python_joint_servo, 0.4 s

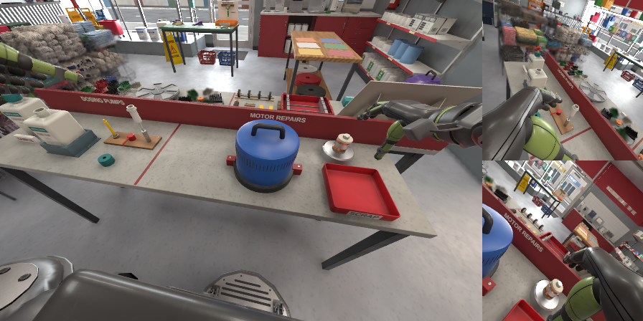R joints 63 67 -38 126 60 -73 37, 489 -255 264, 35 5 -93, 91 23 36, 96, tips 15 -12 123, 21 106 124, 4 106 125, -13 107 122, -28 104 102. L joints 58 108 -8 136 78 -91 129, 346 413 419, 79 -17 -58, -21 -98 1, 96, tips 15 12 123, 21 -106 124, 4 -106 125, -13 -107 122, -28 -104 102. Torso joints 361. Base. Camera 98 15 529, 66 13 -74, 19 -98 0
right.servo_j([1.093, 1.168, -0.655, 2.195, 1.044, -1.272, 0.648])
right.gripper.move(0.096)
right.move_thumb(0.015, -0.012, 0.123)
right.move_index(0.021, 0.106, 0.124)
right.move_middle(0.004, 0.106, 0.125)
right.move_ring(-0.013, 0.107, 0.122)
right.move_little(-0.028, 0.104, 0.102)
left.servo_j([1.014, 1.881, -0.145, 2.366, 1.358, -1.583, 2.252])
left.gripper.move(0.096)
left.move_thumb(0.015, 0.012, 0.123)
left.move_index(0.021, -0.106, 0.124)
left.move_middle(0.004, -0.106, 0.125)
left.move_ring(-0.013, -0.107, 0.122)
left.move_little(-0.028, -0.104, 0.102)
torso.move(0.361)
base.move(0.000, 0.000, 0.000)

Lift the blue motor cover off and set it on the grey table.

right.servo_j([1.119, 1.181, -0.680, 2.191, 1.099, -1.298, 0.680])
left.servo_j([1.008, 1.880, -0.136, 2.363, 1.360, -1.585, 2.250])
torso.move(0.360)
